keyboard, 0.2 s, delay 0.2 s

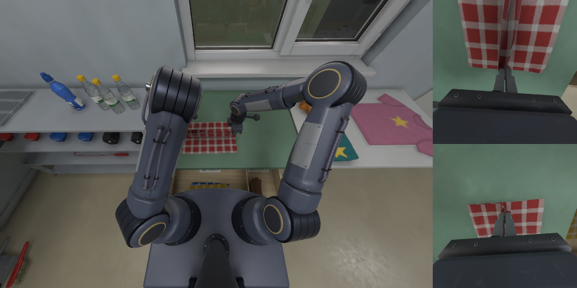R 98 652 452, 0 100 10, 0 10 -100, 2. L -186 656 450, 1 99 11, 0 11 -99, 2. Base. Head 0 60. Camera 1481, 0 87 50, 100 0 0

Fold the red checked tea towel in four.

R> d1 f11 s7 k1 x1 L> f9 s7 k1 x1
